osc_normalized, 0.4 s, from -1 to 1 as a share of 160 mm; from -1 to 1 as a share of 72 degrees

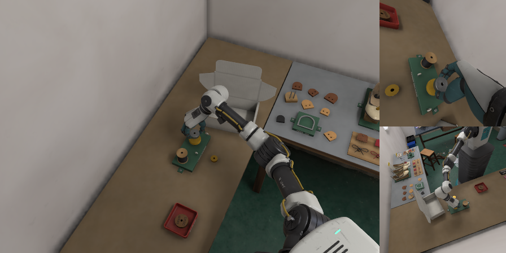R 464 -592 898, 0 0 -100, 82 57 0, 35, tips 15 21 124, 24 71 125, 6 72 125, -10 43 56, -22 42 51. Base. Camera 204 145 2051, 21 -54 -82, -95 -30 -4

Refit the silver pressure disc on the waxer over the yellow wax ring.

[0.003, -0.002, -0.053, 0.000, 0.000, 0.000, 0.57, 0.000, 0.000, 0.000, 0.000, 0.000, 0.000, 0.000, 0.000, 0.000, 0.000, 0.000, 0.000, 0.000, 0.000, 0.000, 0.000, 0.000, 0.000]
